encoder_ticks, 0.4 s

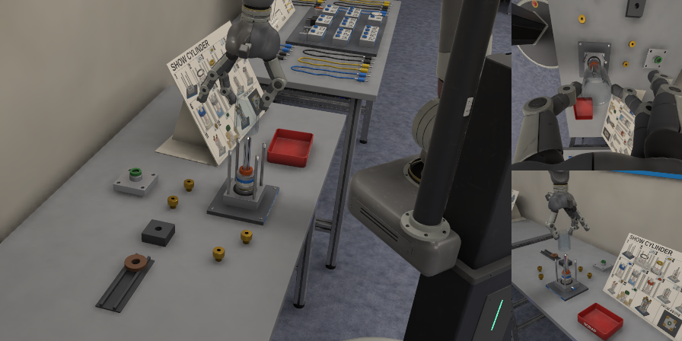R joints -76 1 -36 112 -20 77 -26, 384 284 283, 2 3 -100, 72 70 4, 49, tips 0 -37 176, 30 96 176, 0 35 178, -30 108 170. Torso joints 705. Base. Camera -653 909 824, 72 -46 -51, -51 -86 6
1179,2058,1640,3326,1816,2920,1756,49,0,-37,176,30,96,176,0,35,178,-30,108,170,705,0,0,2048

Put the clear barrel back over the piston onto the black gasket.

1189,2065,1636,3335,1821,2906,1747,34,0,-23,172,30,96,176,0,11,171,-30,109,170,705,0,0,2048
